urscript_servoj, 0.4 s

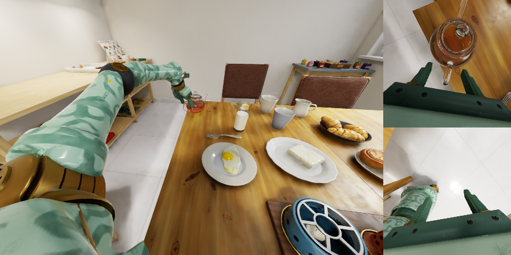R joints 76 106 -47 139 -112 107 -5, 357 -400 83, 0 0 -100, 12 -99 0, 78. L joints -43 124 41 47 145 -66 0, 685 603 74, 42 2 -91, 3 -100 -1, 70. Torso joints 114. Base. Head 48 36. Camera 239 65 406, 54 60 -59, 74 -67 0
servoj([1.3340, 1.8558, -0.8275, 2.4275, -1.9471, 1.8711, -0.0851]) # right
rq_move(73) # right
servoj([-0.7549, 2.1648, 0.7128, 0.8253, 2.5269, -1.1533, -0.0080]) # left
rq_move(93) # left
set_torso([0.114])
set_base([0.000, 0.000, 0.0000])
set_head([0.8390, 0.6283])

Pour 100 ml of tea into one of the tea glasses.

servoj([1.3340, 1.8559, -0.8284, 2.4273, -1.9472, 1.8704, -0.0852]) # right
servoj([-0.7987, 2.1745, 0.7241, 0.8055, 2.5364, -1.1238, -0.0307]) # left
set_base([0.000, 0.000, -0.0001])
